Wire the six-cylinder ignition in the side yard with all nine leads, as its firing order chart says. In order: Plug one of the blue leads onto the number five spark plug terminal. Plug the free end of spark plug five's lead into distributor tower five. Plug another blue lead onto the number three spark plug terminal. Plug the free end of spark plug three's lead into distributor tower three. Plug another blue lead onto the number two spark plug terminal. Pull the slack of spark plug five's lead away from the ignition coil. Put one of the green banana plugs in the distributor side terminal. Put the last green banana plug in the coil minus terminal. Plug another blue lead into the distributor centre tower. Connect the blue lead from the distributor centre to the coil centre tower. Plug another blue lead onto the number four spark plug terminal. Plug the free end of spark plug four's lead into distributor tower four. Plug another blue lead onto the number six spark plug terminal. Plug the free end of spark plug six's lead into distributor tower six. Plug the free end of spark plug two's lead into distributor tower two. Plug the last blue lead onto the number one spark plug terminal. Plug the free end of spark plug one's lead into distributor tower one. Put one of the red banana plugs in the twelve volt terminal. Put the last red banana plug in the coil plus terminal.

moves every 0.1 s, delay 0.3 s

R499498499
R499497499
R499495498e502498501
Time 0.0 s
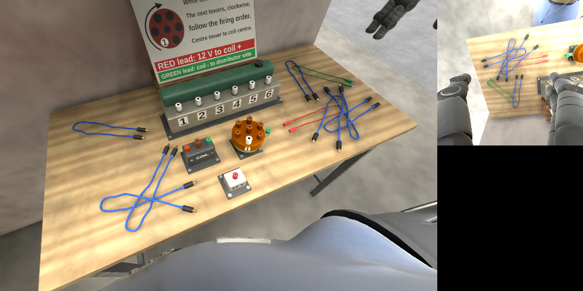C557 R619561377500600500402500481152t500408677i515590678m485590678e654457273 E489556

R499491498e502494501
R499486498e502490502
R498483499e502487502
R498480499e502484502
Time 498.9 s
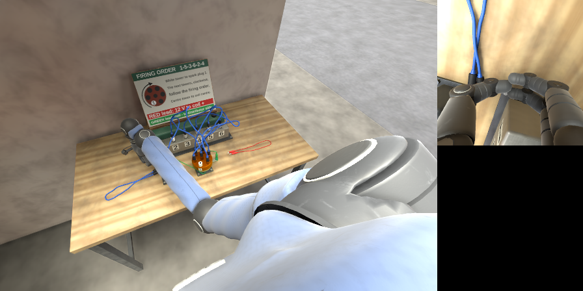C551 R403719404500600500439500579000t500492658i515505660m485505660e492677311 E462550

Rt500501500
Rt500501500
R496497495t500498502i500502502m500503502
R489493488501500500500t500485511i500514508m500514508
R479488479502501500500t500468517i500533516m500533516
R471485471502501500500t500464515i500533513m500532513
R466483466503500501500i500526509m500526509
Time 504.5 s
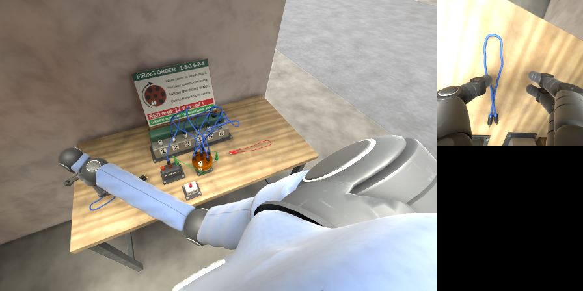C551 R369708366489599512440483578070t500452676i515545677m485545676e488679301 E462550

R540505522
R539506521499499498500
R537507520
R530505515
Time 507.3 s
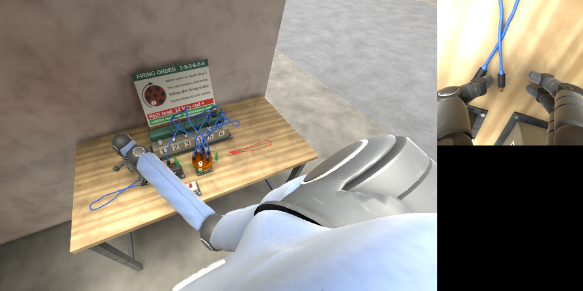C551 R398720383493600506431491571072t500451675i515545677m485545676e501685297 E462550

R505492494t500501500
R502486497t500502500
R500489498
hold
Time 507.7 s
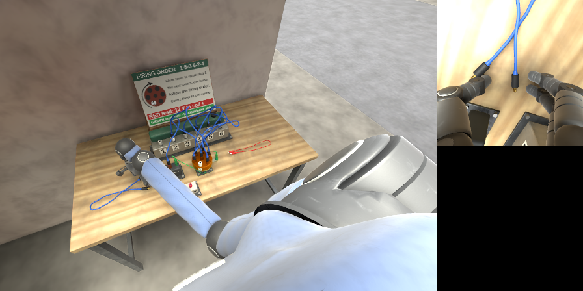C551 R402720379493599507431490571072t500450676i515545677m485545676e505687294 E462550

R500498499t500501499
R500498499
R499499499t500504495i500496494m500496494
R497500500499499499500t500509490i500488484m500488484
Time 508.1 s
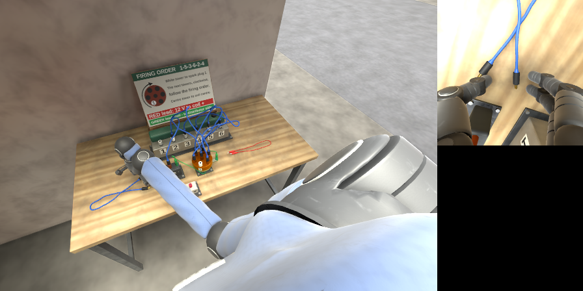C551 R403716379493599507431490571070t500452676i515545677m485545676e504687294 E462550

R495500501498498497500t500512484i500489484
R492501503497497496500t500511487i500490489m500490489
R491503504496497496500t500507492i500491496m500491496
R493507502497497497500t500504498i500494499m500494499
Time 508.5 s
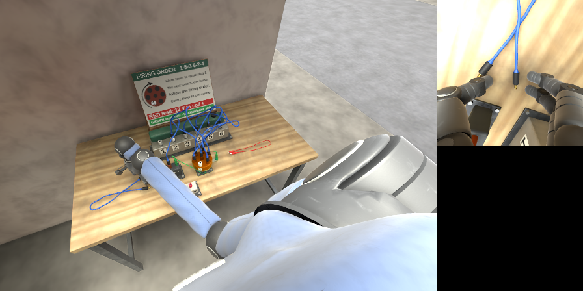C551 R402717379494600506430491571055t500459669i515536667m485536667e502686295 E462550

R495510501498498498500t500503500i500495500m500495500
R498511500t500504500i500496500m500496500
R500510499500500499500t500506500
R501508498t500504500i500500499m500500499
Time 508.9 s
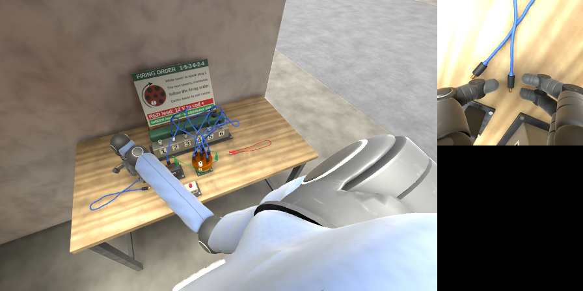C551 R399720381499600500427499568036t500468658i515527660m485527660e496683298 E462550

R500506499t500505499i500498499m500498499
R500505499t500499500i500499500m500499500
R500504499t500502498i500496499m500496499
R500502499t500500501i500500501m500500501
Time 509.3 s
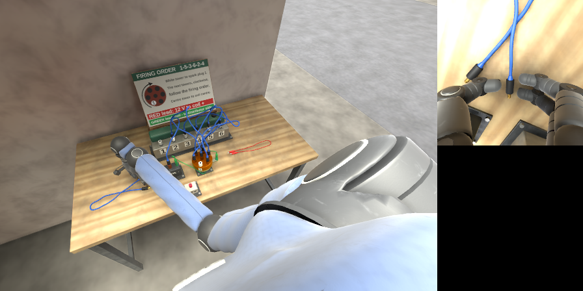C551 R399724381500600500426500568028t500474658i515525660m485524659e497683298 E462550

R500501499t500503500i500498500m500499500
Rt500500501i500502501m500502501
Rm500502502
Rt500499501
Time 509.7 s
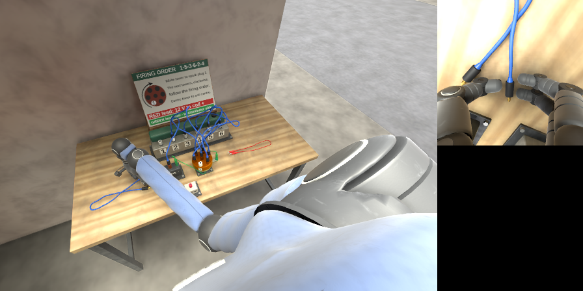C551 R398726381500600500426500568024t500476658i515522659m485522659e497683298 E462550

Ri500502502m500502502
Rt500504500i500497501m500498501
R500501498500499500500t500505500i500496501m500496501
R501501498i500495500
R502501498500499500500t500504500i500495500m500496500
R501501498i500495500m500495500
Rt500503500
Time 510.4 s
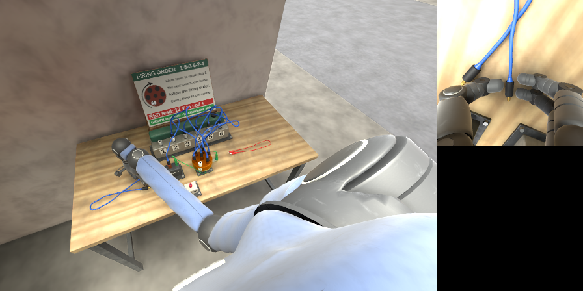C551 R398726381500600500426500567019t500479658i515520660m485520660e497683298 E462550

Rt500499501i500496501m500496501
R500502498t500498500i500496500m500501500
Ri500495500
R501503498i500495500m500502500
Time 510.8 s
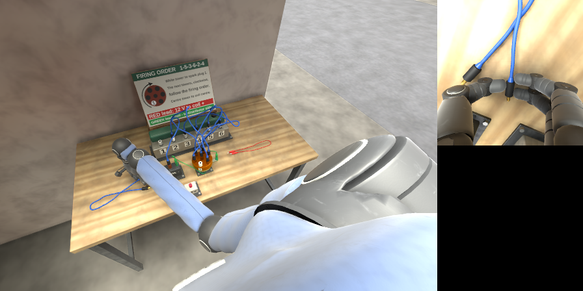C551 R399726381500600500425500567012t500482658i515515660m485516660e497683298 E462550

hold
Rt500501500i500500501m500500501
Rt500506498i500498498m500497499
R501501498t500509496i500495497m500494498
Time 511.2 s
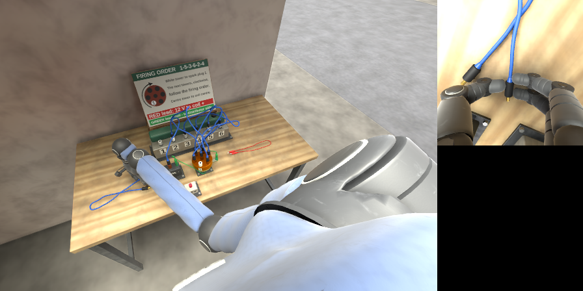C551 R399726381500600500425500567011t500480658i515511659m485516659e497683298 E462550

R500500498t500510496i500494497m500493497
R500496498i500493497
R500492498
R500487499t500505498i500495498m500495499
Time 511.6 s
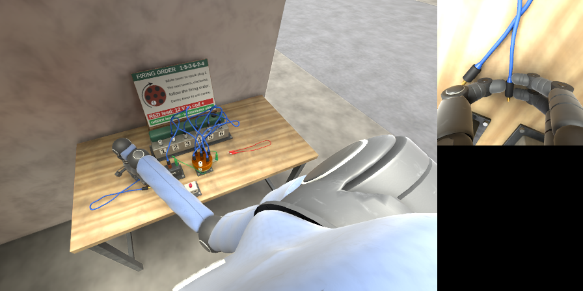C551 R399726381500600500425500567008t500483657i515511659m485516659e497683298 E462550

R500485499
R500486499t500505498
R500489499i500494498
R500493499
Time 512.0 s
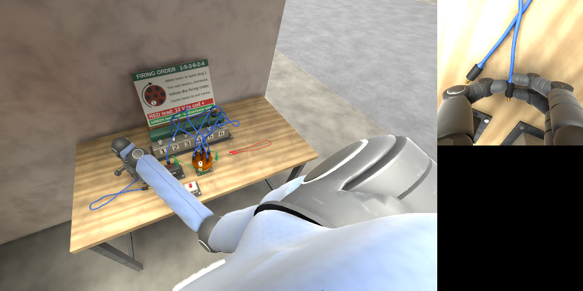C551 R399723381500600500425500567007t500484657i515511660m485515659e497683298 E462550

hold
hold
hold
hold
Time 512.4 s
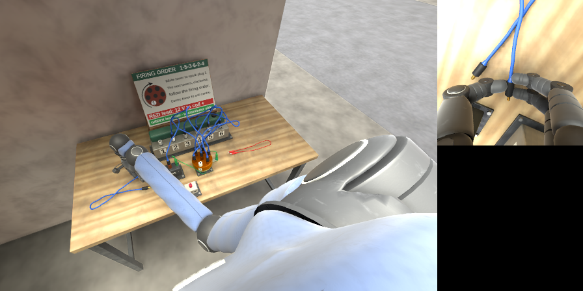C551 R399719381500600500425500567007t500483658i515511660m485515660e496683298 E462550

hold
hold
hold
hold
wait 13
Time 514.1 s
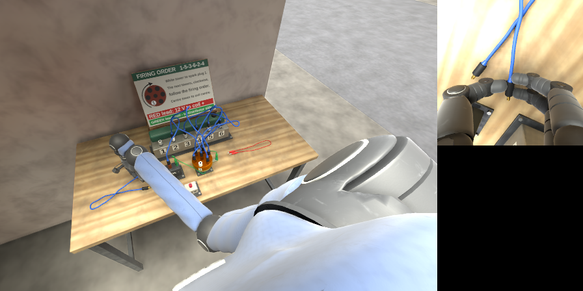C551 R399719381500600500425500567007t500483658i515511660m485515660e496683298 E462550

R494491505501503502500t500508497i500493496m500493497
R487483512503507505500t500511494i500490494m500490495
R481475519504510507500t500512494i500489494
R477470523505512509500m500489495
R476468525505513511500
R475467525505514512500t500513493i500488493m500488494
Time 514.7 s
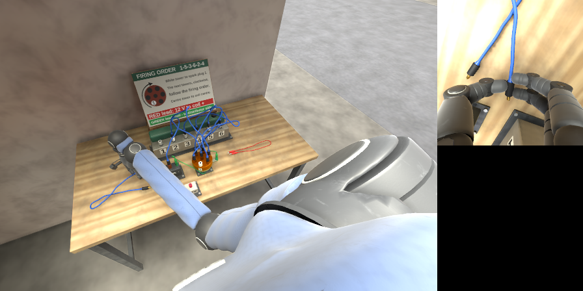C551 R394713386494600504432493573006t500484657i515511660m485515660e493681301 E462550

R475467525505515512500t500515492i500486492m500487493
R475466526505515513500t500516490i500485491m500485492
R476467525504516514500
R475467524504516515500
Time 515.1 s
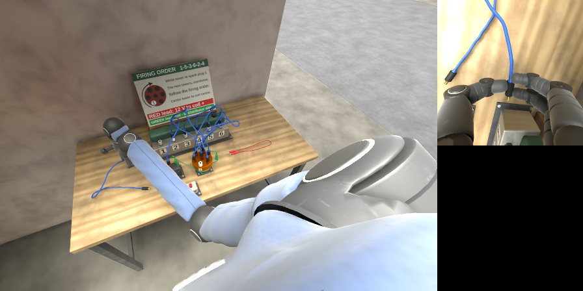C551 R381697400477596515455476586005t500485657i515510660m485515660e488677306 E462550

R476467524504517516500t500516491
R478468523503519518500
R482470518503521521500
R487475512503523523500e500506481
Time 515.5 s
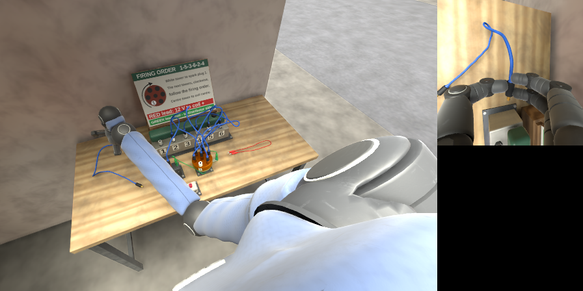C551 R371685410463589525481466592005t500485657i515510660m485515660e483674309 E462550

R497483503503525523500e514514478
R506491495503527522500e525518478
R511493493503529520500
R513493494503530517500
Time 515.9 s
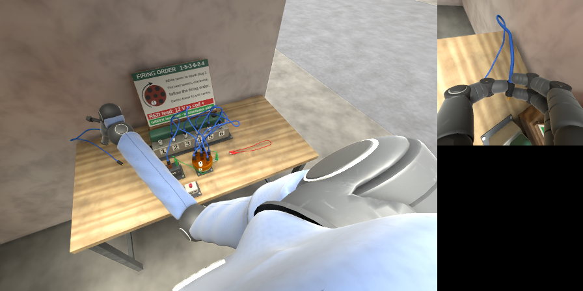C551 R366673417447571546530465589005t500485657i515510660m485515660e484676302 E462550

R514495496504530515500
R514495497506530513500e498499503
R517496498508530513500e491497499
R522496499510531513500e489496496
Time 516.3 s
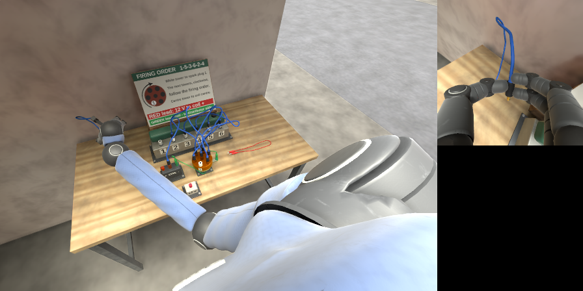C551 R372670417457555571573475564005t500485657i515510660m485515660e492681300 E462550

R529499500512529512500e493498496
R536502501514526511500e498501493
R542507502515522508500e505504491
R545510502514518505500e511506493
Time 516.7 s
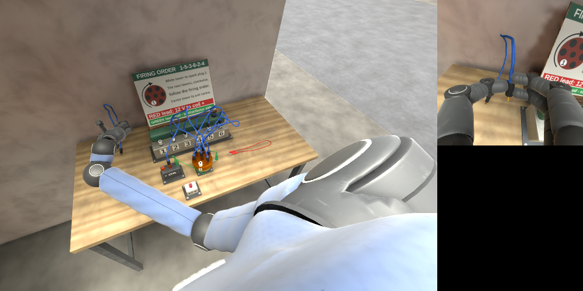C551 R384669418483536592596486524005t500485657i515510660m485515660e491681299 E462550

R545513502513515503500e513507491
R546516503512513501500e514508489
R544520504510510500500e516508488
R540523505509508500500e515507485
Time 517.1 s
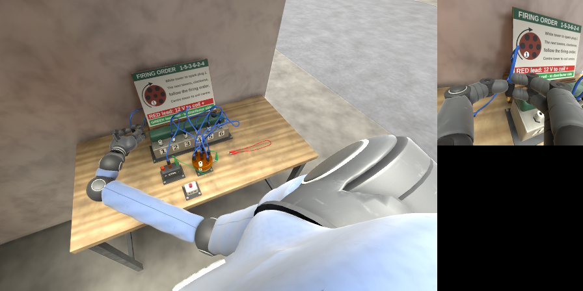C551 R402672419502519598600492499005t500485657i515510660m485515660e496684294 E462550

R532522505507506500500e511505485
R521519503e506504486
R511512501501501500500e502502490
hold
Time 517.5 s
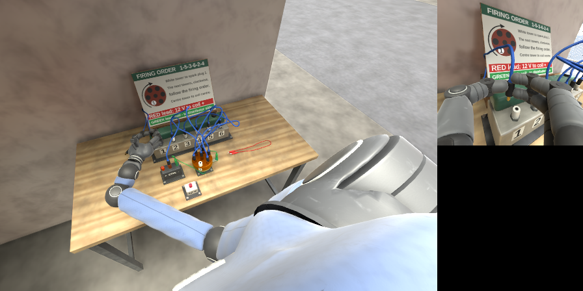C551 R419682422514506599599493486005t500485657i515510660m485515660e503687288 E462550

R500499499
hold
hold
R500500499500500501500
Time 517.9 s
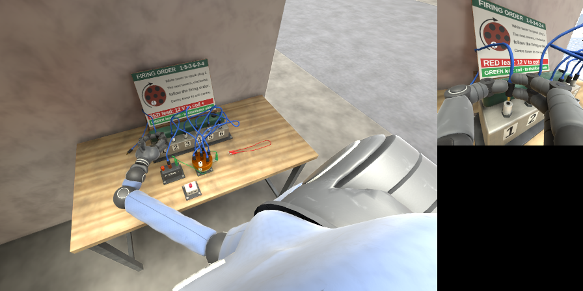C551 R422685423515505599599493486005t500485657i515510660m485515660e504688285 E462550

R501502500e502500509
R501504500500500501500e503500510
R500504500e500499505
R499504498e498499501
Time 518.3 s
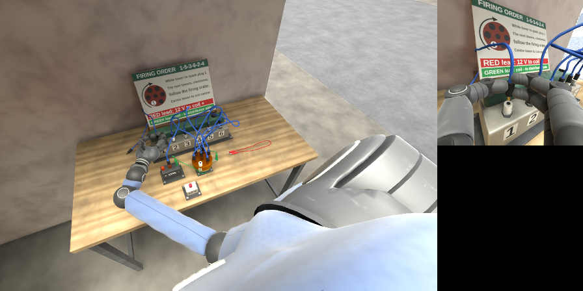C551 R422686423515506599599494485005t500485657i515510660m485515660e504688287 E462550

R500503498
R500502498
R500501500e494499495
R500501500e493499494
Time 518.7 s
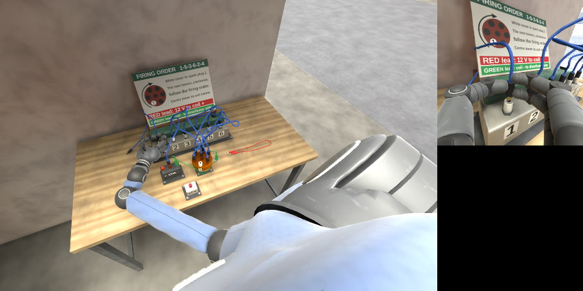C551 R422688423515506599599495486005t500485657i515510660m485515660e505688287 E462550

R500501499
R500502500
R500503500
R500503499
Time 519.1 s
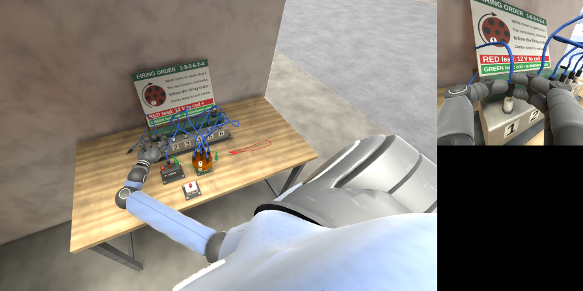C550 R422689424515506599599495486005t500486657i515510660m485515660e504688285 E462550

hold
hold
hold
R500504499
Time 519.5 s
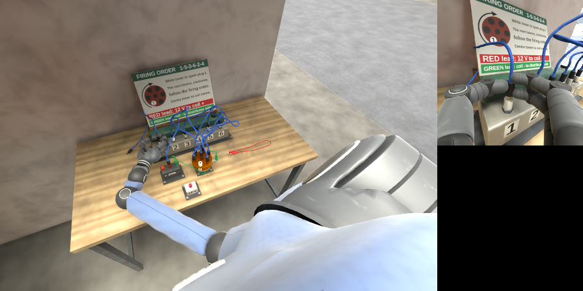C550 R422690424515506599599495486005t500486657i515510660m485515660e503688286 E462550

R500507499t500516490i500485491m500484491
R500507500
R500508500i500484491
R500509498e501500505
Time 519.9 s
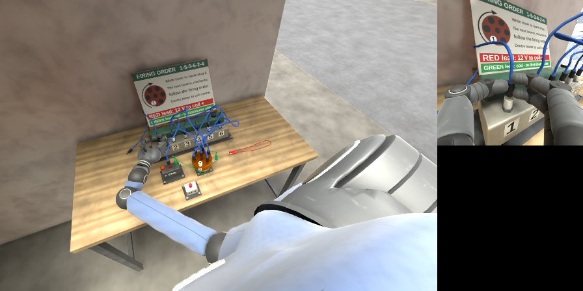C550 R422691424515506599599495486004t500486657i515510660m485515660e503688285 E462550

R500510497e503501507
R500508498e502501506
R500508499
hold
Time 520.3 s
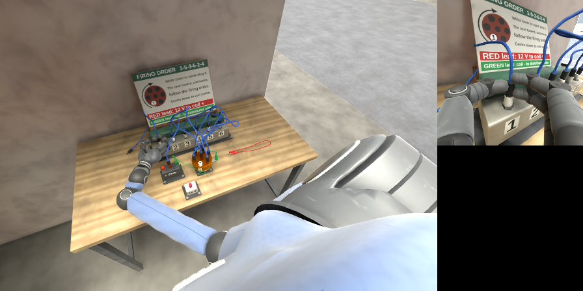C550 R422692424515506599599495486004t500486657i515510660m485515660e504688287 E462550

hold
R500503499
R500500499
R500498499
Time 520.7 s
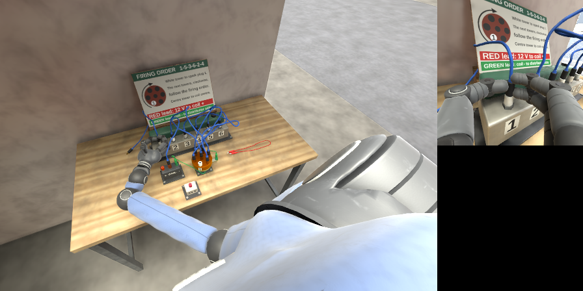C550 R422692424515506599599495486004t500486657i515510660m485515660e504688289 E462550

R500497499
hold
R500497499
hold
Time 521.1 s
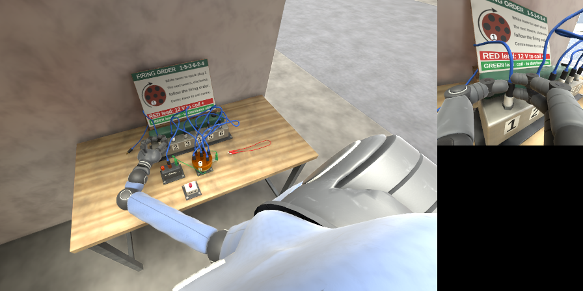C551 R422691423515506599599495486004t500486657i515509660m485515660e505688287 E462550

hold
R500498499t500514491i500488492m500485492
R500500499t500505496i500498496m500494496
Rt500493501i500510499m500505499
Rt500489503i500514500m500508500
R499498497t500489503i500514500m500509500
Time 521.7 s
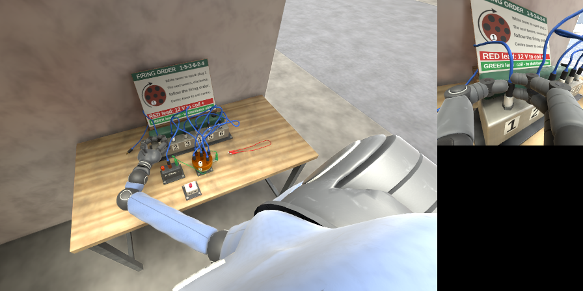C551 R423692423515506599599495486004t500486657i515509660m485515660e505688287 E462550

R499495495t500493502i500509501m500506501
R499492493t500495501i500503500m500502500
R498490490t500499499
R497489485500498501500t500501499i500499500
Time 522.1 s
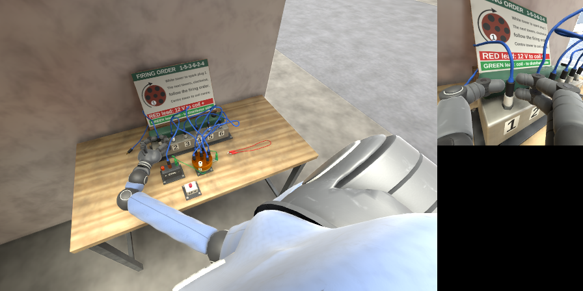C551 R422691423515506599599495486027t500475659i515524660m485524660e505688286 E462550

R495488480499495502500e508504483
R491489475496492503500
R485489472493488503500
R481488474490487502500
